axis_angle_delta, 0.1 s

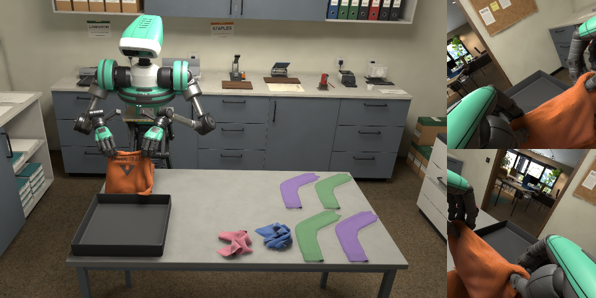R 557 -74 208, 23 34 -91, 91 25 32, 1, tips 21 43 122, 22 61 126, 4 58 125, -12 64 120, -27 55 109. L 555 63 208, 28 -27 -92, -93 16 -32, 3, tips 13 -43 122, 18 -61 126, 4 -60 126, -13 -52 122, -28 -53 109. Base. Camera 2142 345 1012, -90 5 -44, 4 100 3

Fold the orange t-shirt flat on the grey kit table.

right position: -1.7 0.0 -1.6; rotation: 0.48 -0.88 -0.06 0.8; gripper: 0.0; thumb: -0.2 2.2 -1.1; index: -0.2 -1.9 -0.7; middle: 0.0 -0.7 -0.3; ring: 0.0 0.1 0.0; little: 0.0 0.0 0.0
left position: -1.7 -0.1 -1.5; rotation: -0.30 -0.95 -0.08 1.1; gripper: 0.0; thumb: 0.6 -2.3 -1.1; index: 0.1 2.1 -0.8; middle: 0.0 1.0 -0.5; ring: 0.0 -0.1 0.0
base: 0.0 0.0 0.0
